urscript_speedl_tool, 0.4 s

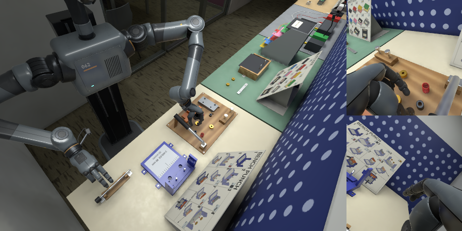R -265 734 224, 37 87 -33, 65 -50 -58, 96, tips 17 -13 122, 29 106 123, 6 107 125, -13 40 67. L 156 818 550, 2 93 -38, -95 -10 -29, 12, tips 17 -26 123, 25 -64 124, 6 -44 74, -13 -40 66. Base. Camera 874, 3 80 59, 100 -4 0

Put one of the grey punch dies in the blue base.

speedl(in_tool([-0.002, -0.001, -0.001, 0.00, 0.00, 0.00]), a=5) # right
rq_move(0) # right
set_thumb([0.000, 0.000, 0.000]) # right
set_index([0.000, 0.000, 0.000]) # right
set_middle([0.000, 0.000, 0.000]) # right
set_ring([0.000, 0.000, 0.000]) # right
speedl(in_tool([0.024, 0.000, 0.068, 0.02, 0.00, 0.00]), a=5) # left
rq_move(212) # left
set_thumb([-0.003, 0.006, 0.002]) # left
set_index([0.001, -0.011, 0.003]) # left
set_middle([0.000, 0.001, 0.003]) # left
set_ring([0.000, 0.000, 0.003]) # left
set_base([0.000, 0.000, 0.000])
